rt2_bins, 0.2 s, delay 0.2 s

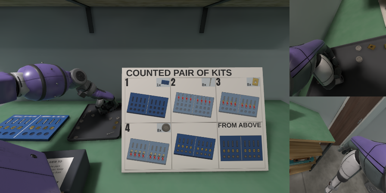R 332 -398 239, 18 0 -98, 98 0 18, 96, tips 15 -12 123, 21 106 124, 4 106 125, -13 107 122. L 467 587 -1, 3 -1 -100, -98 20 -3, 3, tips 18 -33 106, 18 -59 107, 7 -43 72, -10 -40 63. Base. Head 45 27. Camera 194 65 370, 63 63 -45, 71 -71 0

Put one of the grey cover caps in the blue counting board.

0 128 128 128 128 128 128 0 128 128 128 128 128 128 128 128 128 128 128 128 128 128 138 128 128 128 255 128 128 128 128 128 128 128 128 127 128 128 127 128 128 128 128 128
